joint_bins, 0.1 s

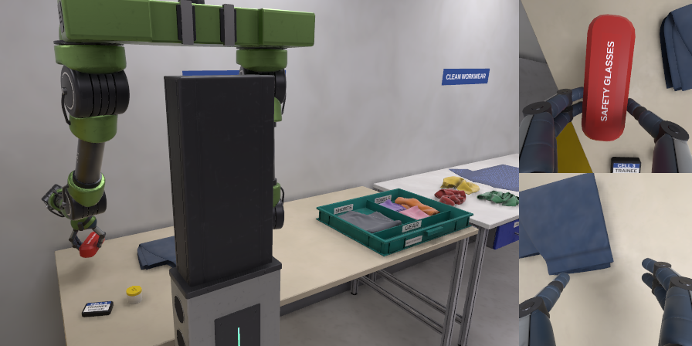R joints 18 -13 104 47 -81 66, 458 -242 146, 40 0 -92, -11 -99 -5, 103, tips 0 -61 146, 12 59 147, -12 60 147. L joints 10 26 56 39 -97 49, 625 230 135, 22 -10 -97, -42 -91 0, 52, tips 0 34 145, 12 -35 147, -12 -35 146. Torso joints 834. Base. Camera -859 353 815, 82 -50 -28, -52 -86 0

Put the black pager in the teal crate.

128 128 128 128 128 128 210 128 128 128 128 128 128 128 128 128 128 128 128 128 128 128 75 128 128 128 128 128 128 128 128 128 128 128 128 128
